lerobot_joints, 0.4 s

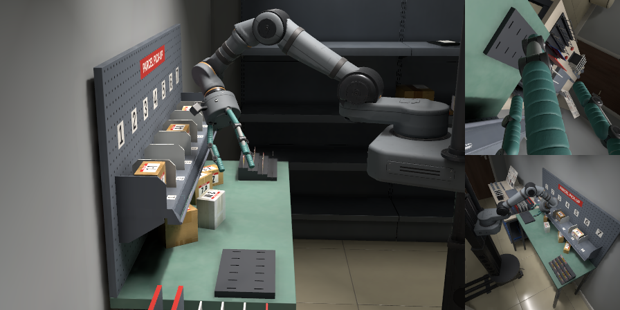R joints -6 2 51 83 0 103 27, 487 190 225, -56 49 -67, -82 -45 35, 85. Torso joints 827. Camera -175 1602 706, 42 -86 -29, -90 -43 -1
{"j1.pos": -6.0, "j2.pos": 2.2, "j3.pos": 50.8, "j4.pos": 83.1, "j5.pos": -0.3, "j6.pos": 102.7, "j7.pos": 27.2, "grip.pos": 67, "t1.pos": 827.4}

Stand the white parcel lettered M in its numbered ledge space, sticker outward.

{"j1.pos": -1.1, "j2.pos": 10.6, "j3.pos": 59.8, "j4.pos": 83.8, "j5.pos": 3.8, "j6.pos": 105.5, "j7.pos": 49.2, "grip.pos": 67, "t1.pos": 827.4}
